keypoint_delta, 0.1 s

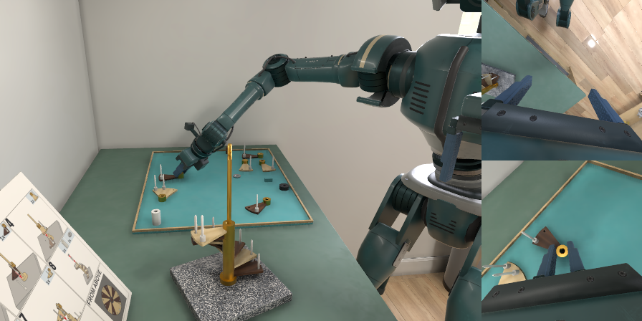R -187 474 1086, -56 74 36, 54 0 84, 22. L 352 212 453, 0 100 0, 63 0 -78, 110. Base. Camera 504, 1 37 93, 100 -2 0

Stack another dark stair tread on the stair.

R502458495511502516486502479 L500500500 B500500500
